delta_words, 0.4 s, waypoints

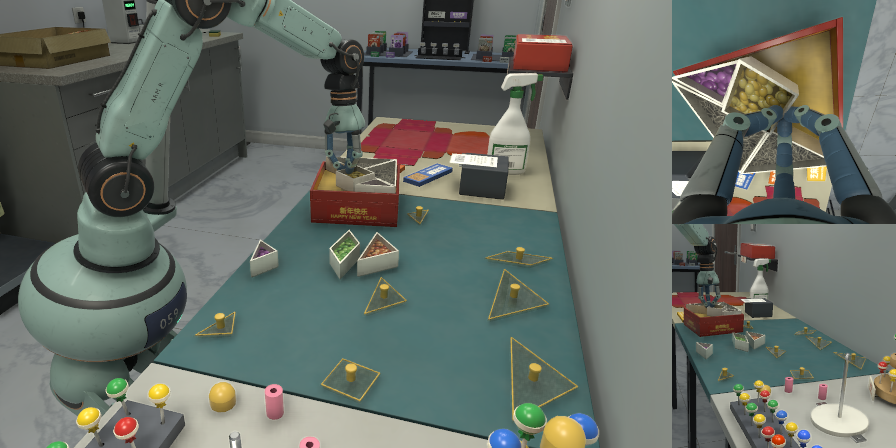R 24 424 1169, 4 100 -8, -62 9 78, 0, tips 0 -9 147, 6 4 146, -6 4 146. Base. Camera 537, 0 44 90, 100 0 0

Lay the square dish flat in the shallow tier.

R right 2 down 9 tipaway 0 open 1t500514493i486491490m514490490 B500500500
